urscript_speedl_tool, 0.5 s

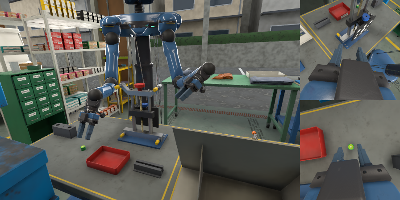R -360 423 731, -22 82 -53, -92 0 39, 44. L 153 270 850, -74 62 -26, -31 3 95, 44. Base. Camera 1231, -1 31 95, 100 4 0

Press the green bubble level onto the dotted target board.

speedl(in_tool([-0.027, 0.000, 0.077, 0.00, 0.00, 0.00]), a=5) # right
rq_move(134) # right
speedl(in_tool([0.000, 0.000, 0.000, 0.00, 0.00, 0.00]), a=5) # left
rq_move(135) # left
set_base([0.000, 0.000, 0.000])
